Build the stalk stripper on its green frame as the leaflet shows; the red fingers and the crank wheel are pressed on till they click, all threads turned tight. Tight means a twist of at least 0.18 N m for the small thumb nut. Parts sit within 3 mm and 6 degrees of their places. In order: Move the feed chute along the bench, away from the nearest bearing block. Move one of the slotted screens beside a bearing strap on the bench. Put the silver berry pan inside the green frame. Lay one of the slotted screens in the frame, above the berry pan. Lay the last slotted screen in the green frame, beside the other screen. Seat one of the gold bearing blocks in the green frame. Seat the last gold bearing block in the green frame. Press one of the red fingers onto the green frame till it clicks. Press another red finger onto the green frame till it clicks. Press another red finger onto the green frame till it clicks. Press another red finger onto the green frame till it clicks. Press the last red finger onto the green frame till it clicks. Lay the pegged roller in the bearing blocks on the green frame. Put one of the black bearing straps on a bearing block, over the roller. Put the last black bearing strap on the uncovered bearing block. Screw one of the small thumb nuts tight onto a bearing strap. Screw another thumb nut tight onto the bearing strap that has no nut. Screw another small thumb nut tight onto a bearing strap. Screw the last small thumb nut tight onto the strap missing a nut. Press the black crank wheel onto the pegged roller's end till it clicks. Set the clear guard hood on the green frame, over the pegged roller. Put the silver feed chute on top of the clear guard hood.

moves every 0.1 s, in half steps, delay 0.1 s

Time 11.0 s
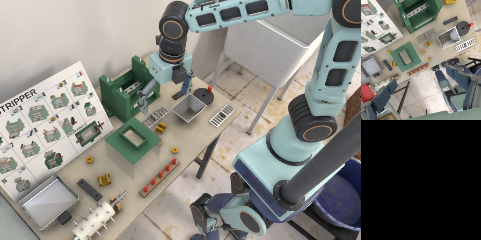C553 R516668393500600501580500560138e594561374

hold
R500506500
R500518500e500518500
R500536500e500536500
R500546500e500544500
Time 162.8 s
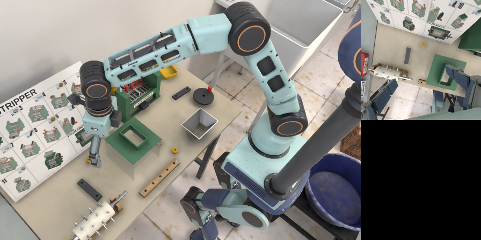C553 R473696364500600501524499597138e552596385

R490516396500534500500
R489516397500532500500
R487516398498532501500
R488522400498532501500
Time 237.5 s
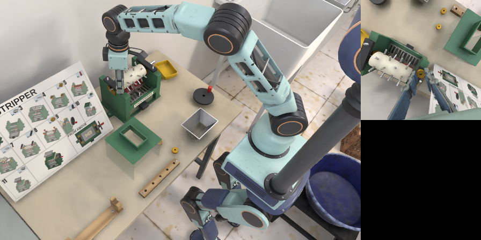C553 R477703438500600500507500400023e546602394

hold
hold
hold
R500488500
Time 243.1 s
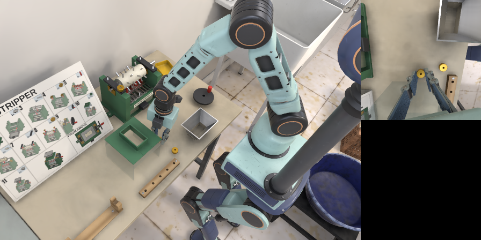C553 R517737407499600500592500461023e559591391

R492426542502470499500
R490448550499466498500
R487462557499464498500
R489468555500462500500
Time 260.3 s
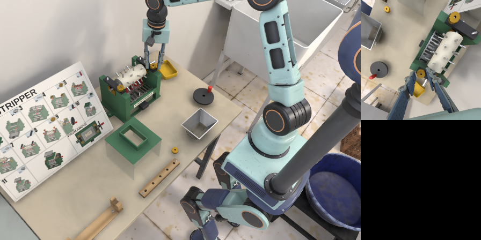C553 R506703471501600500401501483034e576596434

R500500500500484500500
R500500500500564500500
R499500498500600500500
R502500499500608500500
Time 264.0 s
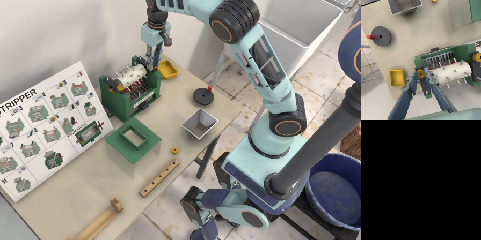C553 R506702471500600501433501426023e550599402

hold
R500502500500454500510
R500502500500408500500
R500502500500392500500
R500500500500394500500
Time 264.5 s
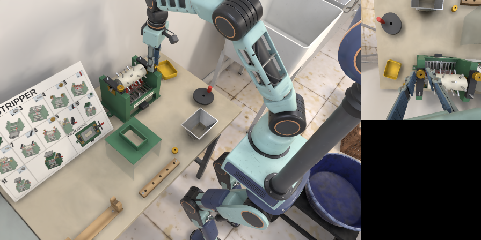C553 R506703471500600501472501404033e552598405

R500500500500394500500
R498498501500392500500
R500500500500392500500
R500500500500394500500
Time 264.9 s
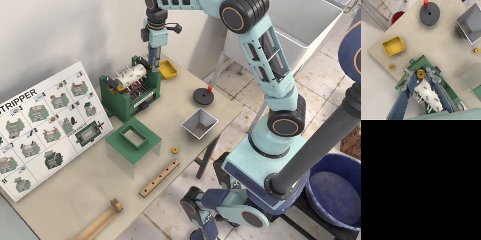C553 R506703471501600501550500413033e556596409

R500500500500394500500
R500500500500392500500
R500500500500392500500
R500500500498394501500
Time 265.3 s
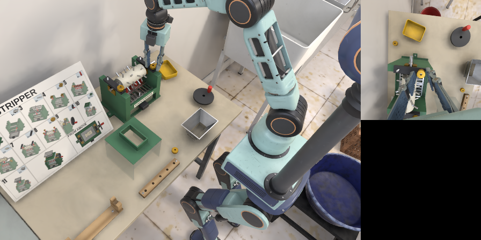C553 R506703471501600501597499477033e560595414

R500500500498394501500
R501498502500394500500
R500498500500394500500
R500500500500394500500
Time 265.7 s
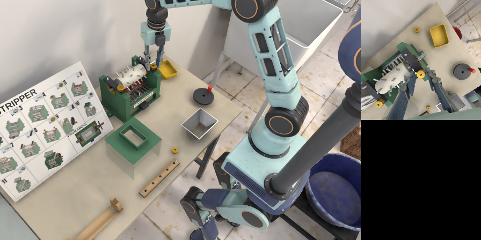C553 R506703471500600501584499554033e564594418

R500502500500394500500
R502500499500394500500
R502500499500392500500
R500500500500392500500
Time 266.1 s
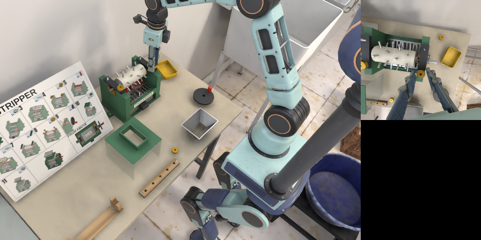C553 R506703471501600501518499598033e567594422

R500500500500394500500
R500500500500394500500
R500500500500392500500
R500500500500392500500
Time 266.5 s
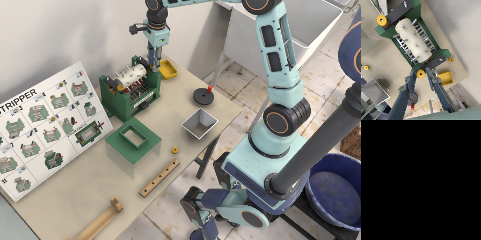C553 R506703471500600501441499581033e571594427

R500500500500394500500
R500500500500394500500
R500500500500394500500
R500500500498394501500
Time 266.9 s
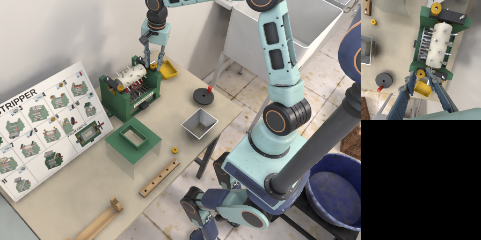C553 R506703471500600501401500513033e574595431

R500500500497394499500
R501500502500408500481
R500500500500484500500
R499500498500564500500
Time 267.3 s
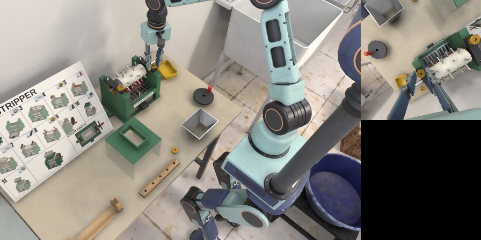C553 R506703471500600501415501448026e578597436

R500500500500600500500
R500500500500608500500
R500500500502608499500
R500500500502608499500
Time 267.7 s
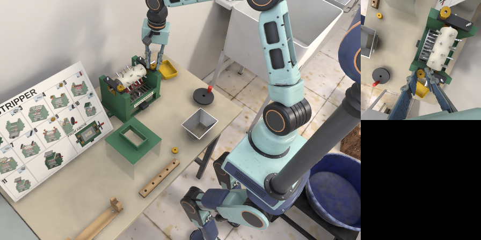C553 R506703471500600500402500519025e575595433

R500500500499606498500
R500500500499606498500
R500500500499608498500
R500502500500608500500
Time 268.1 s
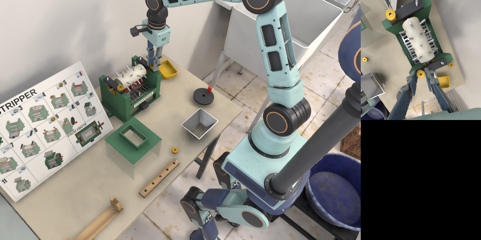C553 R506703471500600500445500584025e572594428

R500502500500608500500
R500502500499606498500
R500502500499606498500
R500502500499608498500
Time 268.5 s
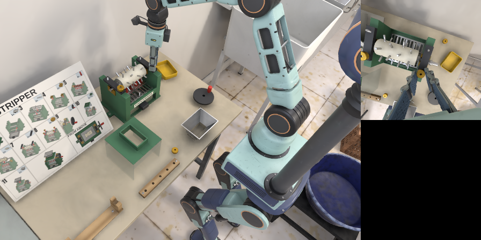C553 R506703471500600501523499597025e568594423

R500502500500608500500
R500502500500608500500
R500502500500606500500
R500502500500606500500
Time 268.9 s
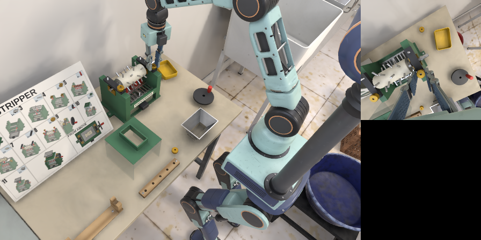C553 R506703471500600501587500549025e565594419

R500502500500606500500
R500502500499606498500
R500502500499608498500
R500502500502606499500
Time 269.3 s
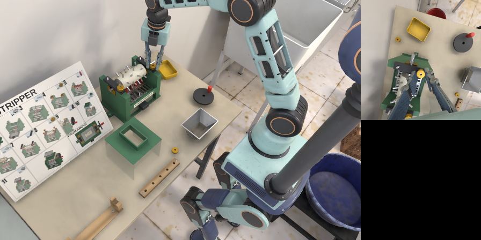C553 R506703471500600500596500471025e561594415

R500502500502606499500
R500502500500606500500
R500504500500606500500
R500504500500608500500e473512475
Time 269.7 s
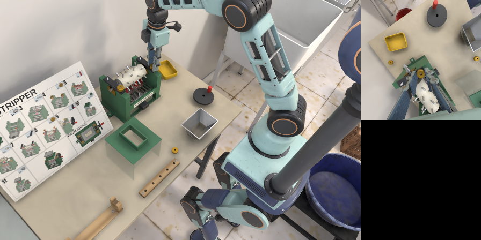C553 R506703471500600501545501411025e558595411

R500504500499608498500
R500504500499608498500
R500504500499606498500
R500504500500598500500
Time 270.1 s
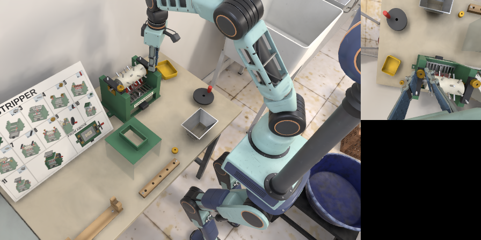C553 R506703471500600500466501406025e553598405

R500504500500562500500
R500504500500522500500
hold
hold
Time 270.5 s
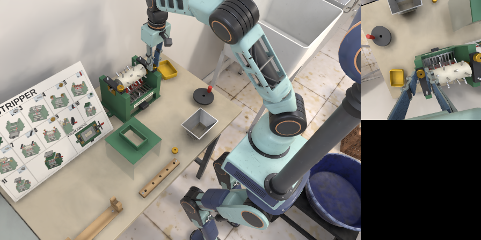C553 R506703471500600501433500426025e550599403

R500500500500500500500
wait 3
R500502500500452500510
R500504500500408500508
R500502500500394500500
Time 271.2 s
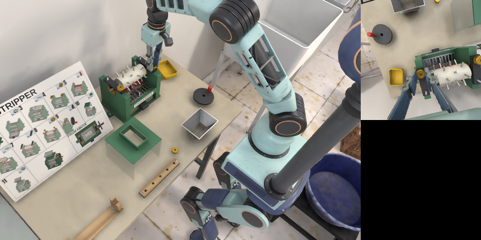C553 R506703471500600501444501417026e551599403

R500500500500394500500
R500498500500392500500
R498498501500392500500
R500500500500394500500
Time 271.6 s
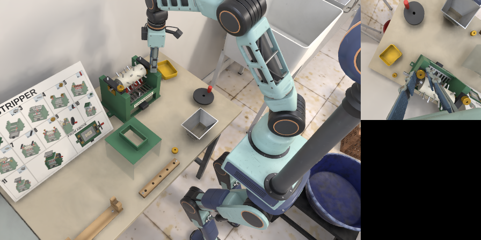C553 R506703471501600500522500402033e555597408

R500500500500394500500
R500500500500392500500
R500500500500394500500
R502500499500394500500
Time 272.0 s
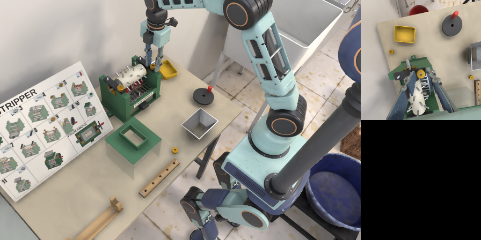C553 R506703471501600501591500458033e560595414

R500500500498394501500
R500500500498394501500
R500500500500394500500
R500500500500392500500
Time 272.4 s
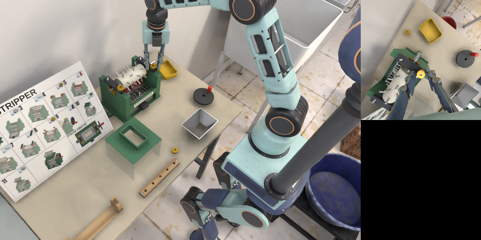C553 R506703471500600500596499527033e563594417

R500500500500394500500
R500500500500396500500
R500500500500394500500
R500500500500392500500
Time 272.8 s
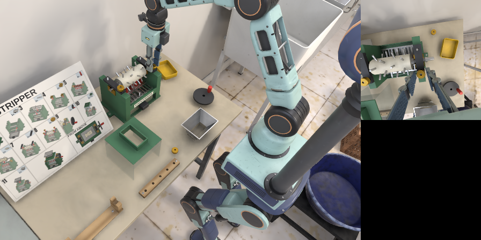C553 R506703471501600501547499588033e566594421

R500500500500392500500
R500500500500394500500
R500500500500394500500
R500500500500394500500
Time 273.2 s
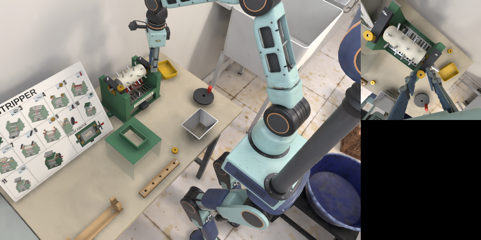C553 R506703471501600501468499595033e570594426

R502500499500392500500
R500500500500394500500
R500498500498394501500
R500500500498394501500
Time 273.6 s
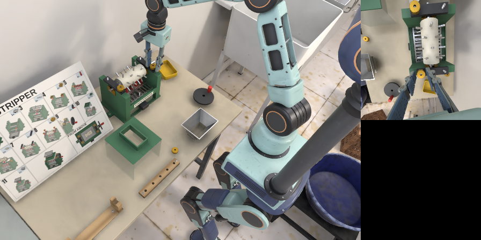C553 R506703471500600501406500533033e574595431

R501500502500392500500
R500500500500394500500
R500500500500408500481
R500500500500484500500
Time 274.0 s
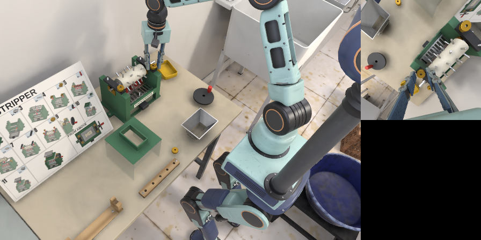C553 R506703471500600501407501463033e577596435

R500500500500564500500
R499500498500600500500
R500500500500608500500
R500500500500610500500
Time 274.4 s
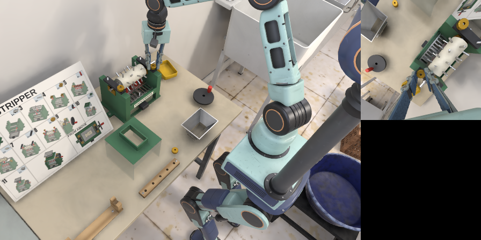C553 R506703471500600500401500487024e576596434

R500500500501608497500
R500500500499606498500
R500500500500608500500
R500500500499608498500
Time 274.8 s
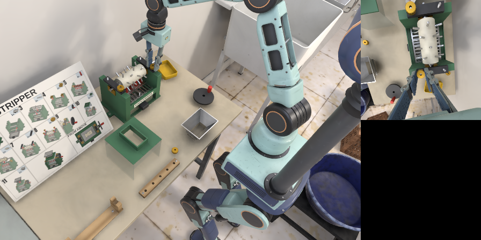C553 R506703471500600501423500564023e572594429

R500500500499606498500
R500500500500608500500
R500500500500606500500
R500500500499606498500
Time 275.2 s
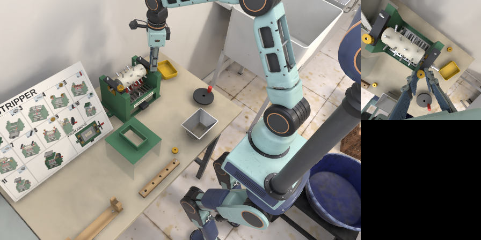C553 R506703471500600501494499600023e569594424

R500500500499608498500
R500500500500606500500
R500500500500606500500
R500500500500606500500
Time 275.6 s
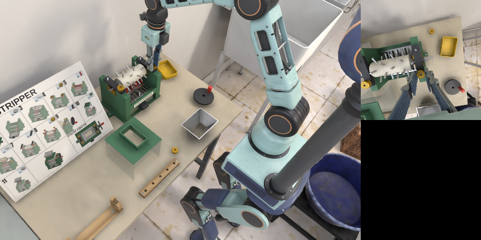C553 R506703471500600500575499566023e565594419

R500500500500606500500
R500500500500606500500
R500500500500606500500
R500500500499606498500
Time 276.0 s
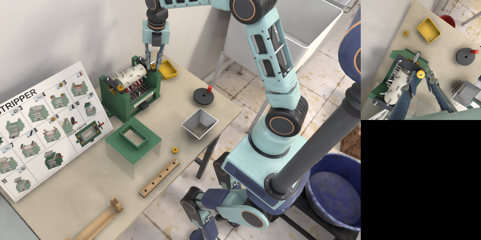C553 R506703471500600501600500501023e562594416

R500500500499608498500
R499500498500608500500
R499500498501608497500
R499500498501608497500
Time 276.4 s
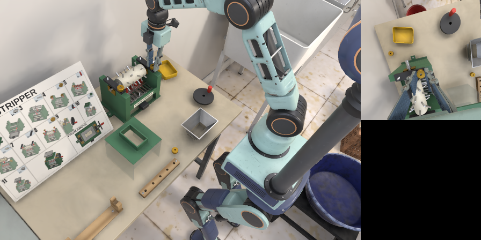C553 R506703471500600501570500429023e559595412

R500500500501474502500
hold
hold
hold
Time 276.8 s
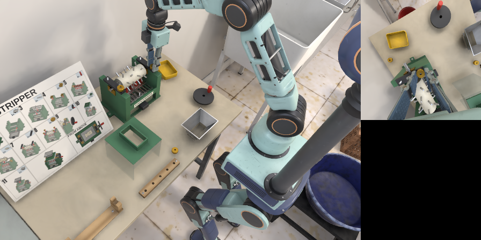C553 R506703471500600501564501423024e558595411

R501500502500498500500
R501500502500500500500
R501500502500508500500
R501500502500516500500
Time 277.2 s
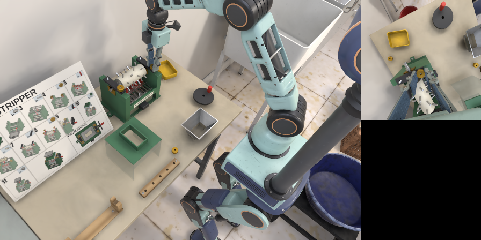C553 R506703471500600501563501423024e558595411

R501500502500518500500
R500500500500518500500
R500500500500520500500
R500500500500520500500
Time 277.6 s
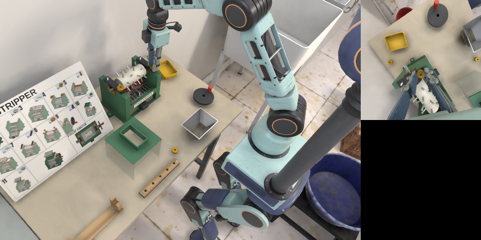C553 R506703471500600500554501416024e558595411

R500500500500498500500
hold
hold
hold
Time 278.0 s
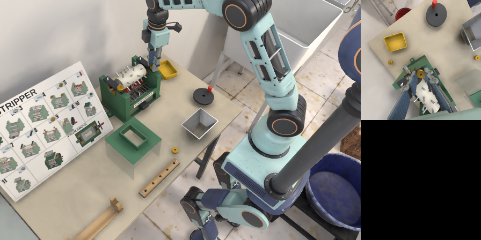C553 R506703471500600500553501415023e558595411

hold
R500500500500500500510
hold
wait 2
R500498500
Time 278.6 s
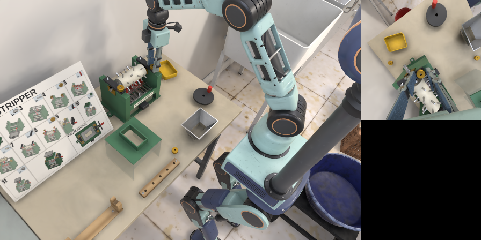C553 R506703471500600500553501415034e558595411

R499478503
R499456506500498500507
R492446527500492500500
R482452555500486500500
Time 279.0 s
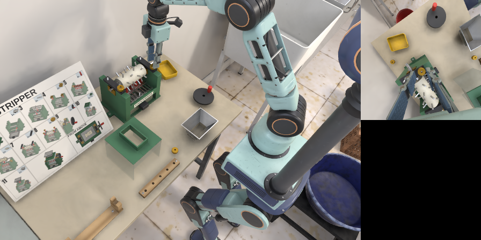C553 R506697472500600500554501416036e559594410

R475482577500482500500
R471514587500480500500
R472544584500480500500
R473562578500480500500
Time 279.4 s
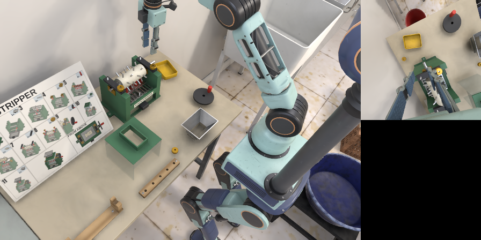C553 R500695489500600500565500424041e555602420

R476570569501482502500
R477576563501484502500
R480580559501486502500
R481582554502488503500
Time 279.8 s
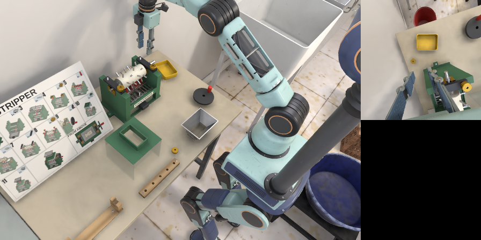C553 R495710503501600500574499433041e548619435

R485574542502490503500
R489560527501494502500
R493546514501496502500
R496530505
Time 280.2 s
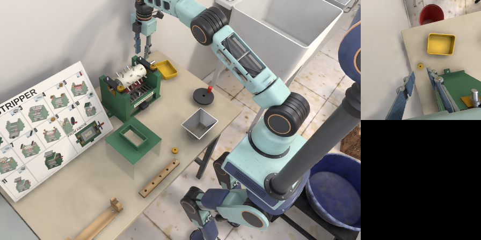C553 R492726511500600500579500438041e545637444

R498518501
R500512500
R500508500
hold
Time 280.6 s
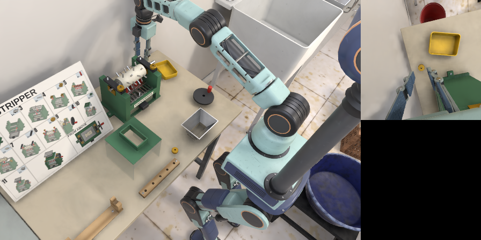C553 R492729512500600500579500439041e545637445

R500502500
hold
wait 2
R502520499
R501540497
